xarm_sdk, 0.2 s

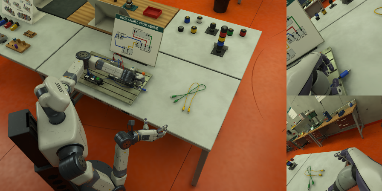R 520 -82 235, 58 72 -38, 76 -65 -6, 96, tips 15 -12 123, 21 106 124, 4 106 125, -13 107 122, -28 104 102. L 568 353 50, 8 -8 -99, -71 -71 0, 12, tips 18 -28 106, 17 -67 108, 6 -44 75, -10 -40 66, -21 -39 59. Base. Camera 272 -761 1400, 16 60 -78, 95 -31 -4
right.set_servo_cartesian([519.7, -81.8, 235.0, -171.8, -67.2, 41.9])
right.set_gripper_position(850)
right.move_thumb(14.9, -12.0, 123.1)
right.move_index(21.1, 105.7, 124.2)
right.move_middle(3.9, 106.3, 125.3)
right.move_ring(-12.5, 106.7, 121.6)
right.move_little(-28.2, 104.4, 102.2)
left.set_servo_cartesian([568.4, 353.4, 49.8, 180.0, -6.7, -45.0])
left.set_gripper_position(111)
left.move_thumb(17.5, -27.6, 106.2)
left.move_index(17.3, -66.6, 107.6)
left.move_middle(5.8, -43.7, 74.6)
left.move_ring(-9.8, -40.3, 66.1)
left.move_little(-21.1, -38.9, 59.5)
base.move(0.0, 0.0, 0.0)

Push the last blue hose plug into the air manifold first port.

right.set_servo_cartesian([519.9, -81.8, 234.8, -171.8, -67.3, 41.9])
left.set_servo_cartesian([569.4, 353.6, 42.3, 180.1, -6.7, -45.0])
left.set_gripper_position(113)
left.move_thumb(17.2, -26.9, 106.6)
left.move_index(17.1, -66.5, 107.4)
left.move_middle(6.1, -43.9, 75.5)
left.move_ring(-9.9, -40.4, 65.9)
left.move_little(-21.3, -39.3, 59.1)
